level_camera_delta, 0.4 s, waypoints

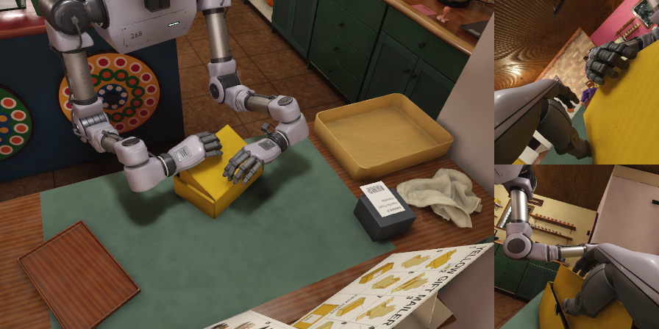R -83 771 807, 48 62 62, 66 -72 22, 50, tips 16 14 124, 23 80 125, 5 79 125, -14 80 122, -35 80 110. L 14 788 713, -49 75 -45, 55 67 50, 76, tips 15 -1 125, 25 -92 126, 5 -92 125, -15 -92 122, -37 -91 108. Base. Camera 888, 4 72 69, 100 -5 0

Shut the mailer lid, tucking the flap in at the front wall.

R499501501499501500499t496501500i500499500m500500500r500500500l500500500 L503499501500500501496t504496501i500501500m500500500r500500500l500500500
